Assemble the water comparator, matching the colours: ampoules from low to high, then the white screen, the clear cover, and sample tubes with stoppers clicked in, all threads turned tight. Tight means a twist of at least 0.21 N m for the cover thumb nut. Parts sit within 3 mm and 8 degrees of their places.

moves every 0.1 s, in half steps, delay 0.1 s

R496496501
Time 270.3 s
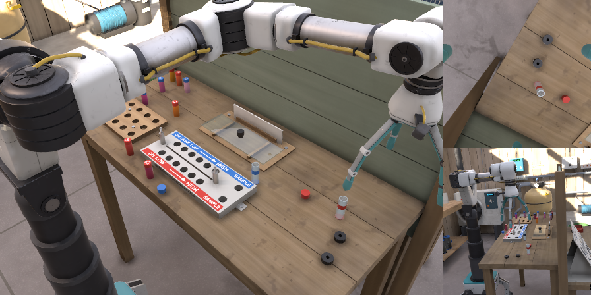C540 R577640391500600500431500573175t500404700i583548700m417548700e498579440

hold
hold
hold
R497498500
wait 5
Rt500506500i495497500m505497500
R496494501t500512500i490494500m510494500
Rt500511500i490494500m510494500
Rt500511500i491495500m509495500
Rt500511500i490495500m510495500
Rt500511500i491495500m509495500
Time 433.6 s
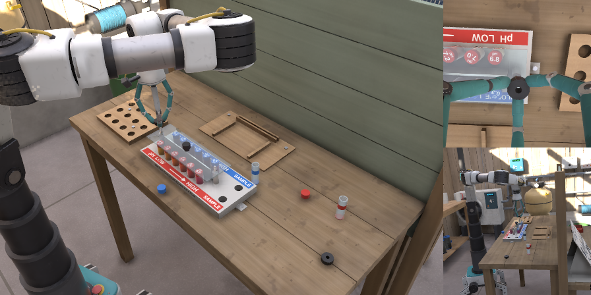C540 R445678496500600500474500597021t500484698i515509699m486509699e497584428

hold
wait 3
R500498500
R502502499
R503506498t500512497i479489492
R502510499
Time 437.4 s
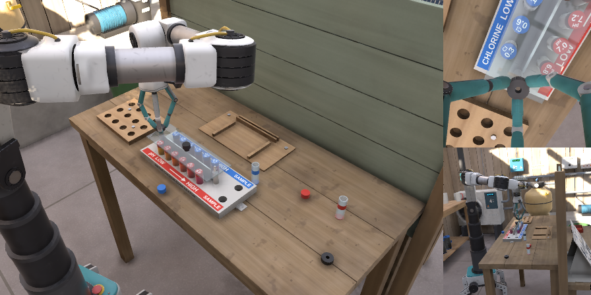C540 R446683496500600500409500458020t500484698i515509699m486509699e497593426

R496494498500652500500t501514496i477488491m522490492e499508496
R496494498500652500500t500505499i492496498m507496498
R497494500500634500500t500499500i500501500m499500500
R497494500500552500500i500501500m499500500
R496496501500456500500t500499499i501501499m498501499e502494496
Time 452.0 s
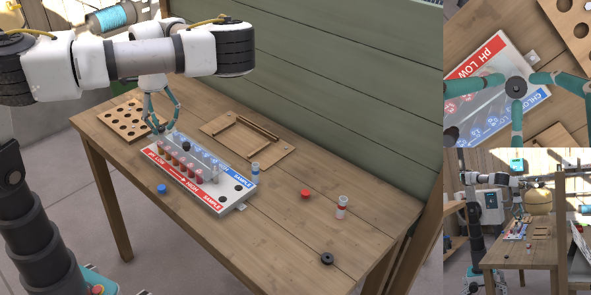C540 R446683496500600500523500597032t500477699i520511699m481511700e497586428

R497496500500398500500t500504500i496498500m504497500
R497498500500444500500t500503499i496497499m504497499
Rt500512496i485491494m516491494
R497498500t500519493i477486490m525487489
hold
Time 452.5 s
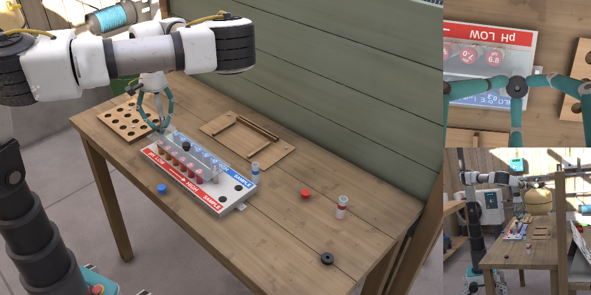C540 R446683496500600500467500595022t500482699i515509699m484507699e497585429

Rm523489490
R494496499500528500500
R494496499500574500500i478486491m523490491
R494496499500618500500
R494496499500644500500t500519493i474485488m526487488
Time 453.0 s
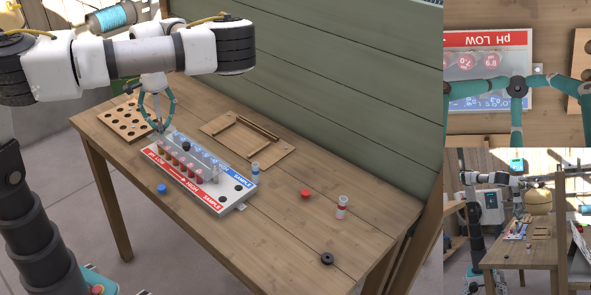C540 R446683496500600500500500600020t500483698i515509699m486507699e497586428

R496496501500652500500t500522492i471483486m530485486e501504494
R496496501500654500500t500524490i468481484m533483484
R496496501500654500500t500524491
R496496501500654500500m532484485
R497496502502654499500i468481484
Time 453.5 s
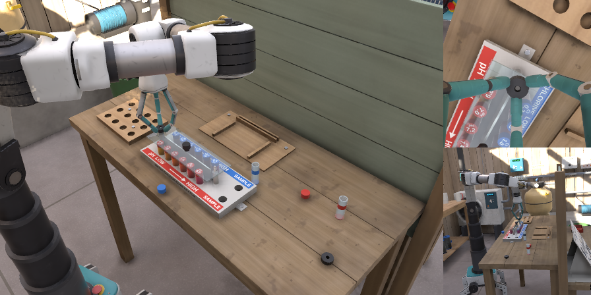C540 R446683496500600500590500544020t500484698i515509698m486507698e497588428

R497496502502654499500e501506492
R497496502502656499500
R497496502500656500500
R500496503500656500500e501508492
R500496503500654500500i468480484m533484484
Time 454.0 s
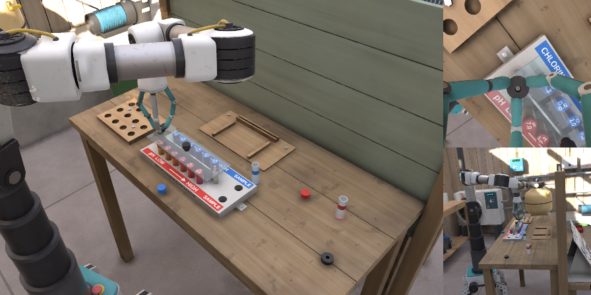C540 R445683496500600500585500447020t500484698i515509698m486507698e497589428

R498496501500654500500
R500496500502654499500e501508489
R500496500502656499500
R500496500500654500500
R500496500500654500500e501506492
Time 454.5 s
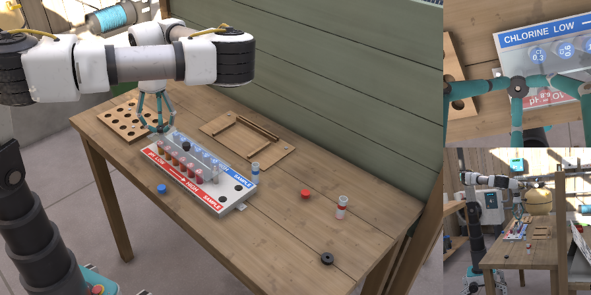C540 R445683496500600500489500401020t500484698i515509699m486508698e497591427

R500496500500652500500t500520493i471482486m529487487
R499496498500652500500t500522493i469481485m532485486
R499496498500654500500t500523491i467480483m533484484
R499496498500654500500t500516495i475486489m524489490e499508493
R498496497500654500500t500518494i473485488m526487489
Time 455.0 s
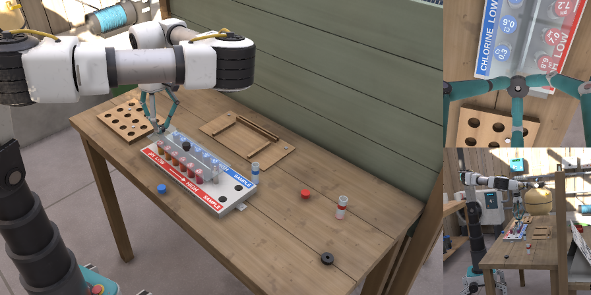C540 R446683497500600500406500467020t500484698i515509699m487508698e497593426

R498496497500652500500t500509497i486492495m514493495
R496496498500652500500t500501500i499500500m500499500
Rt500499500i501500500m499500500
R496498498500504500500t500499500i501501500m499500500e500496497
R496498498500416500500t500499500i501501500m499501500e502486499
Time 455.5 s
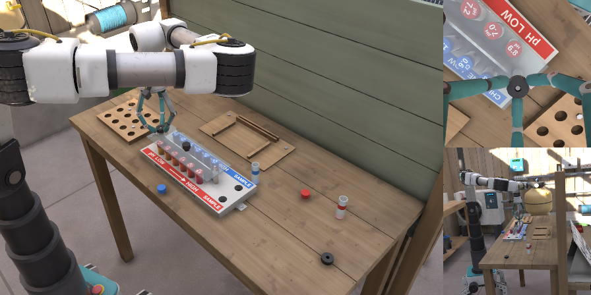C540 R446683496500600500418500557025t500482698i518510699m484509699e497596425

R496498498500366500500t500498500i502501500m499501500
R496498498499352498500t500497499m498502499
R497498500500348500500
R497498500500348500500t500498501i501501500m497502500e500492500
R497498500500346500500t500498501i502501500m497501501
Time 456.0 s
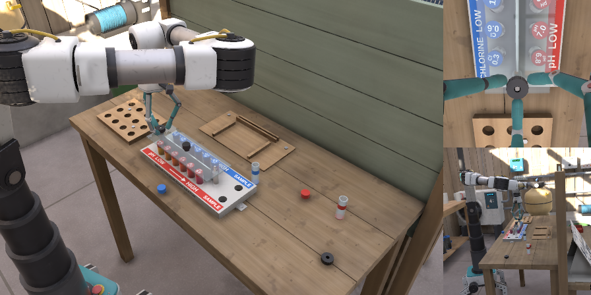C540 R446683496500600500409500458031t500478698i520511699m481511698e497593426

R497498500502346499500t500498501
R497496500502346499500i501501500e502488496
R497496500502348499500m499501500
R497498500500348500500t500499500
R497498500500348500500e500492497
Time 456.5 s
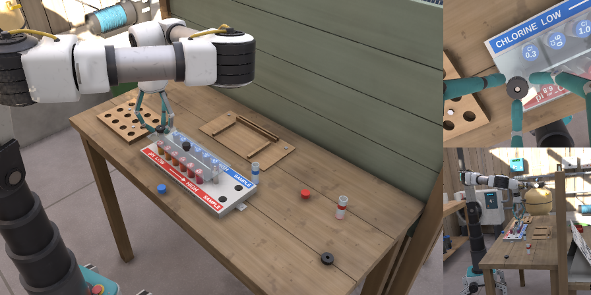C540 R446683496500600500487500401035t500476699i521512699m479512699e497592427

R497498500500346500500
R497498500500346500500
R496498498500348500500e500488500
R497498500500348500500
R497496500500348500500
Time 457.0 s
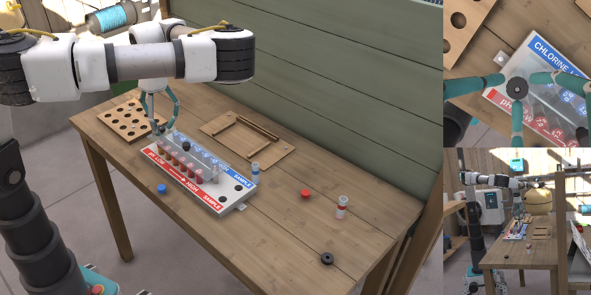C540 R446683496500600500584500445036t500476699i521512699m479513699e497590428

R499496498500346500500
R499498498500346500500e502488496
R499498498500346500500
R497498500500348500500
R496498501500348500500
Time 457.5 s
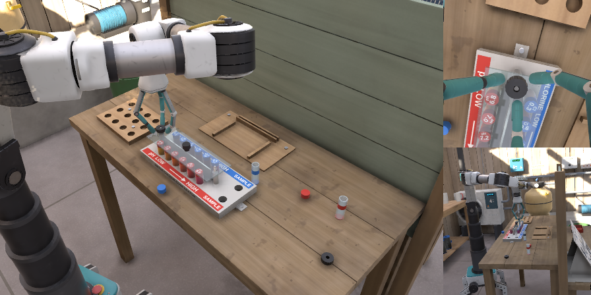C540 R446683496500600500579500561036t500476699i521512699m479513699e497587428

R496498498500348500500
R497498500500346500500t500504500i496498500m504498500e502490496
R497498500500346500500
R497498500500374500500i496498500m504498500
R496498498500422500500t500504500i496498500m504497500
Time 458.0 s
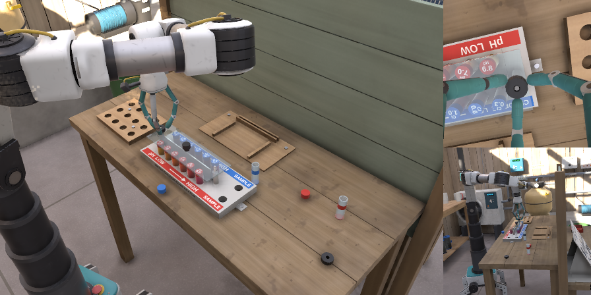C540 R446683496500600500490500600028t500479699i518510699m482511699e497586429

hold
Ri496497499m504497499
Rt500512496i483489493m518490493
R497498500t500522491i472483486m530483486
R497498500500508500500t500523490i471482485m531482485
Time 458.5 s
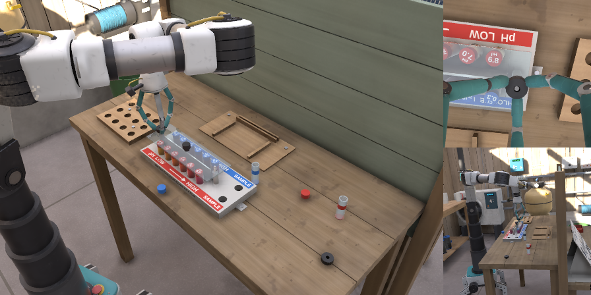C540 R446683496500600500467500595021t500483699i514509699m486509699e497586429

R497496500502546499500t500522491i471482486m529482486
R497496500502590499500t500523491i470481485m530481485e501500494
R497496500500624500500
R497496500500638500500t500516494i478486490m521485490
R497496500500642500500t500516495i479487491m520486491
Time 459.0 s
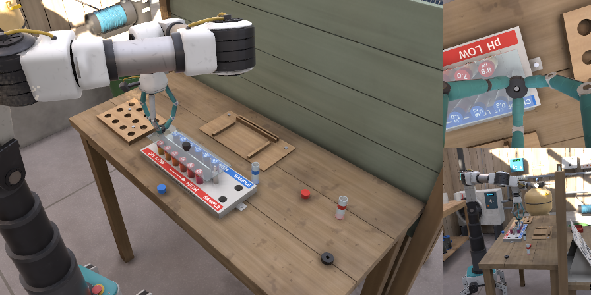C540 R446684496500600500528500596020t500483698i514509698m486509699e497586428

R497496500500642500500
R496496498500642500500e503504490
R496496498500642500500
R496496501500642500500
R496496501500642500500
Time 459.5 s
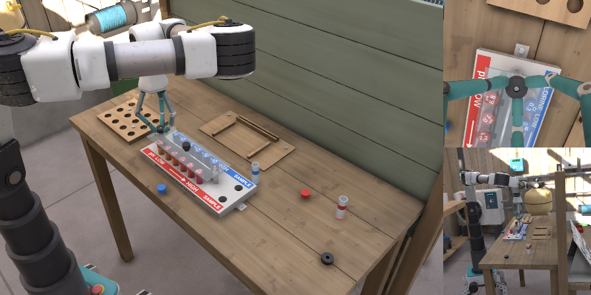C540 R446684496500600500594500534020t500483698i514509698m486509699e497588428

R496496501500642500500t500517494i478485490m523485489e503506490
R496496501502642499500t500520493i475483488m526483487
R496496501502642499500t500523492i472481486m529481485
R496496501502642499500t500524491i470480485m530480484
R497496502500642500500e503506490
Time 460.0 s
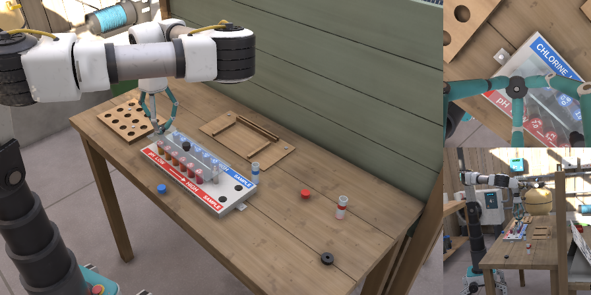C540 R446684496500600500570500428020t500483698i514509698m486509699e497590428

R497496502500642500500
R497496502500642500500
R497496502502642499500
R498496501502644499500e503506488
R498496501502644499500
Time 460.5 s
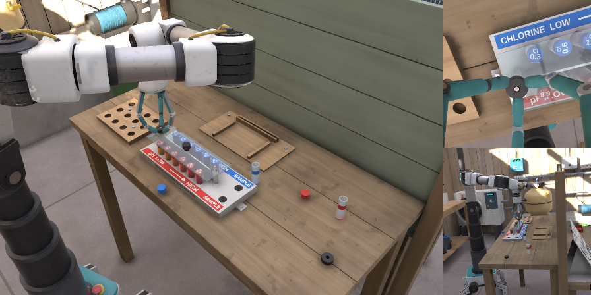C540 R446684496500600500484500401020t500483698i514508698m487509698e497592427

R498496501502642499500
R498496501500642500500
R500496500500642500500m528478485e501506489
R500496500500642500500t500520493i473484487m524480488
R500496500502642499500t500522492i469483485m525478486
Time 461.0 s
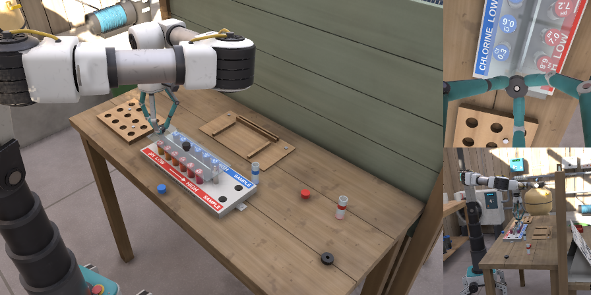C540 R445684496500600500406500465020t500483698i515507699m488510698e497594427

R500496497500644500500t500524491i466484484m525475485
R499496496500644500500i463487484m523475486e503504488
R499496493500636500500i461491484m520474487
R497496492500598500500i459493484m517473487
R497496502502464499500i459497484m517468486
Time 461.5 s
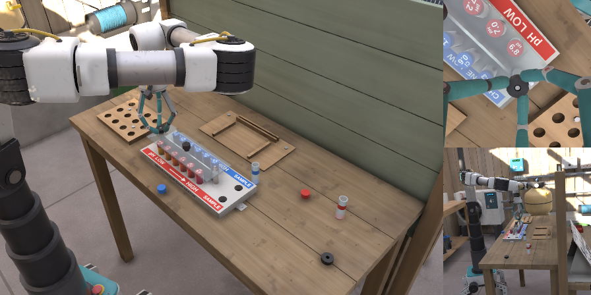C540 R446684496500600500424500565020t500484697i517499698m494514698e497595426

Rt501523492i461500485m516464486
Rt501523492i460502485m516463485
hold
Rt501524491m522466483
Rt500513496i480496493m514481492
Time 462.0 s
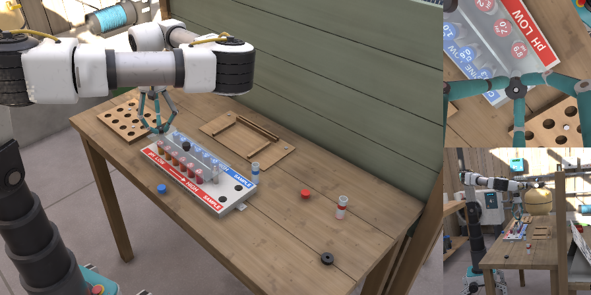C540 R445684496500600500408500540019t500483698i515503698m487511699e497595426

R501496507t500501500i498499500m502498500
R501494507t500499500i501500500m499500500
Rt500499500i500501500m498500500
R500484503t500499500i499502499m498501500
R498464501t500498500i499502499m497502500
R505448491500492500500t500496500i500503499m495502500
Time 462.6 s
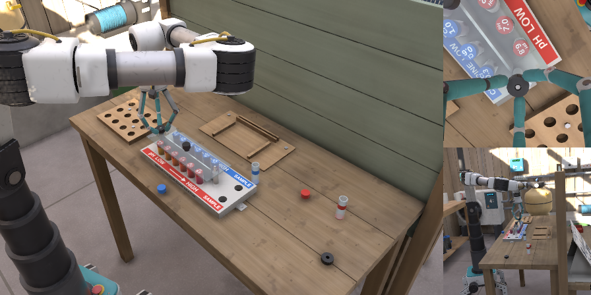C540 R446683497500600501408500540027t500480698i521504699m486512699e497594426

R525444473500476500500t500493500i504508499m492503500
R549456446500456500500t500495501i505508501m493501501
R572474423500436500500t500497501m495500500
R587488410500424500500t500498501i501502501
R595494403500416500500
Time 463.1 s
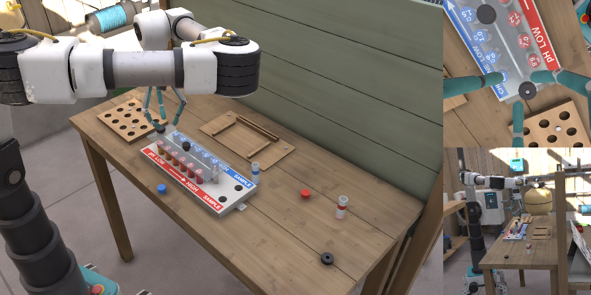C540 R453674490500600501402500519041t500473699i524513699m477514699e499590414

R596496402499414498500i500501500m499500500
R596498402499414498500
R596498402499414498500
R596498402499414498500
R596498402500414497500
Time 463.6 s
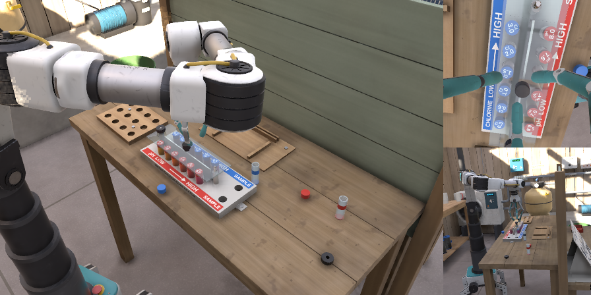C540 R476674467499600501412500453043t500472700i524514699m476514699e495586379

R596498402500414497500
R595498403500414500500
R596498402500414500500e456486410
R596496402499412498500e457488419
R596496402500412497500e456492428
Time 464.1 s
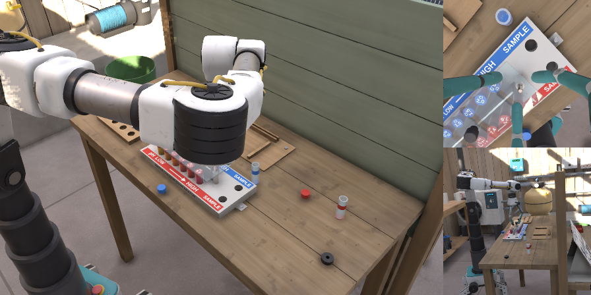C540 R495674449499600501450500413043t500472700i524514699m476514699e488583361

R596496402500412497500e459494438
R593498402499414498500
R595498403499414498500
R596498402500414500500
R596498402502414499500
